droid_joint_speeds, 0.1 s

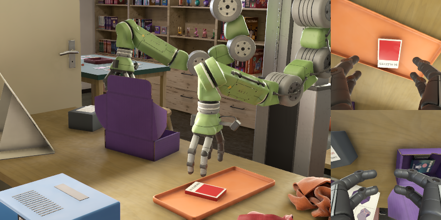R joints 38 -24 79 64 131 147 -20, 429 -412 931, 20 6 -98, -30 95 0, 30, tips 18 -23 130, 18 23 130, -18 23 131, -18 -23 130. L joints -2 -9 61 58 125 142 -28, 506 178 851, -1 -1 -100, 91 42 -2, 110, tips 18 63 146, 18 -63 147, -18 -63 147, -18 63 146. Torso joints 692. Base. Camera 1305 1013 1283, -60 -77 -24, -79 61 2

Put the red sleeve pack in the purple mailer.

[0.00, 0.00, 0.00, 0.00, 0.00, 0.00, 0.00, 0.76, 0.000, 0.000, 0.000, 0.000, 0.000, 0.000, 0.000, 0.000, 0.000, 0.000, 0.000, 0.000, 0.04, 0.02, -0.03, -0.02, 0.04, -0.06, -0.09, 0.13, 0.000, 0.000, 0.000, 0.000, 0.000, 0.000, 0.000, 0.000, 0.000, 0.000, 0.000, 0.000, 0.000, 0.000, 0.000, 0.00]
